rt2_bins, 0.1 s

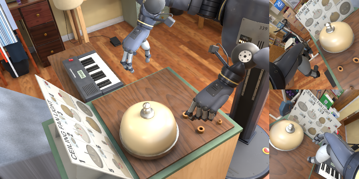R 516 -250 245, -6 2 -100, 97 -22 -7, 60, tips 15 9 125, 24 85 125, 6 84 125, -10 41 66, -21 39 59. L 540 39 184, 0 0 -100, -94 34 0, 32, tips 16 -14 108, 16 -79 109, 6 -44 74, -10 -40 66, -21 -39 60. Camera 1018 266 778, -49 -55 -67, -68 73 -9

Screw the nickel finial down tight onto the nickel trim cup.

0 126 125 128 127 124 140 95 128 128 128 128 128 128 128 128 128 128 128 128 128 128 128 128 128 128 128 128 128 169 128 128 128 128 128 128 128 128 128 128 128 128 128 128 128
